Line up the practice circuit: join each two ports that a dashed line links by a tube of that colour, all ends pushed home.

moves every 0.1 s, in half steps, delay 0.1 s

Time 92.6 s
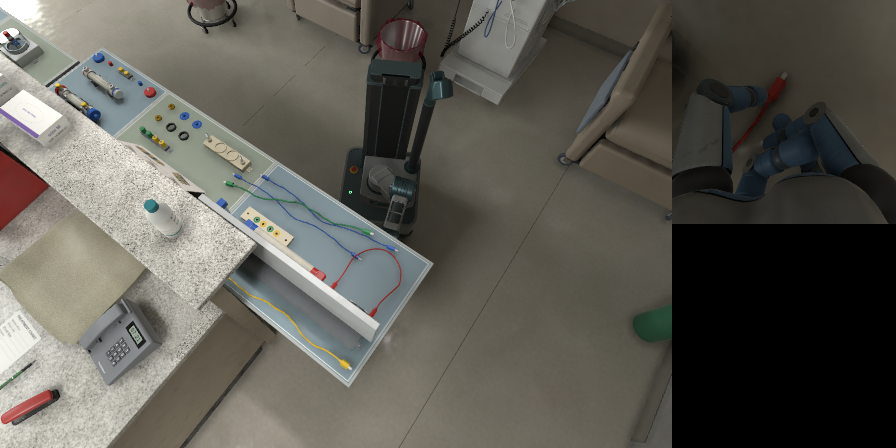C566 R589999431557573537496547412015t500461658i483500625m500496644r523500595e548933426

R511504506
R510502505499498499500
R510504505
R510504505
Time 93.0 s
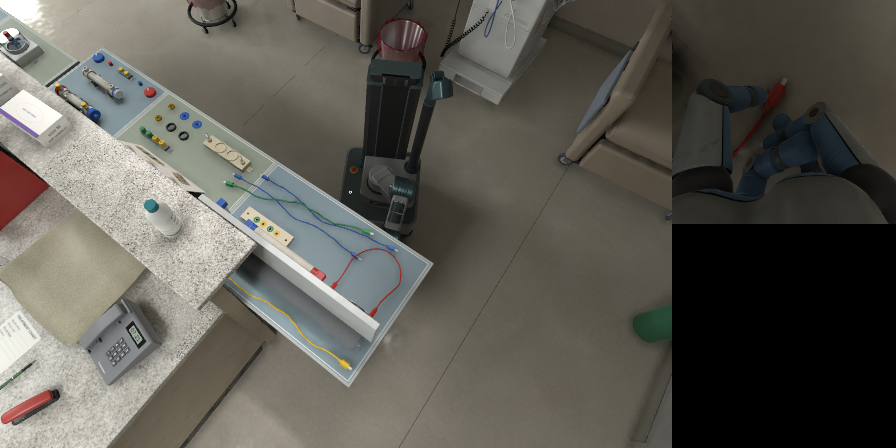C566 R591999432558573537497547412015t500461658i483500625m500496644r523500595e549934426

R511504506500498500500
R510506505
R508508503
R506510503
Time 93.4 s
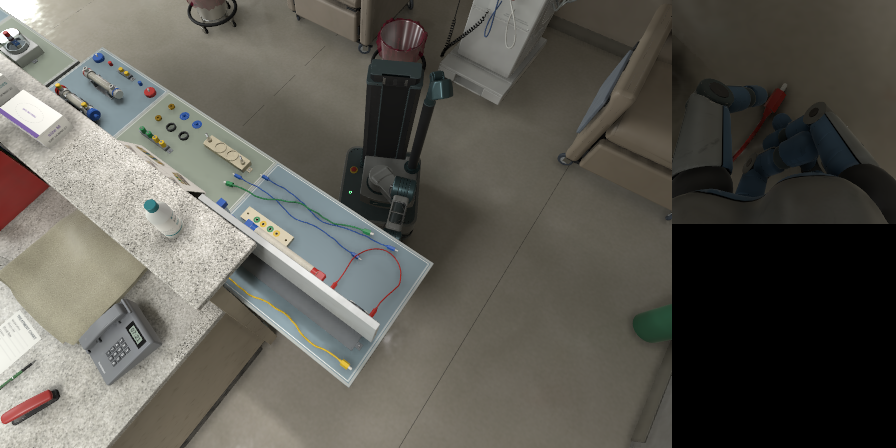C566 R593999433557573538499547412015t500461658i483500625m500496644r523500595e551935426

R506510503
R504510502
R504510502500498500500
R506510503
